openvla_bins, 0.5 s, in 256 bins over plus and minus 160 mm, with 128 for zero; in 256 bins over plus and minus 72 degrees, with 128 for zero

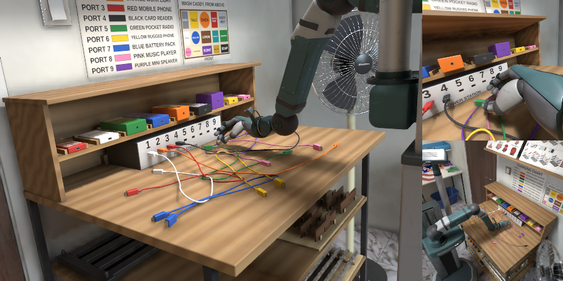R 28 -8 1200, -81 52 27, -2 -48 88, 27, tips 15 26 124, 24 67 125, 6 67 125. Base. Camera 1117, -8 -96 -25

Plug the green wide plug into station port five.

140 123 126 129 129 126 70 128 128 128 128 128 128 128 128 128 128 128 128
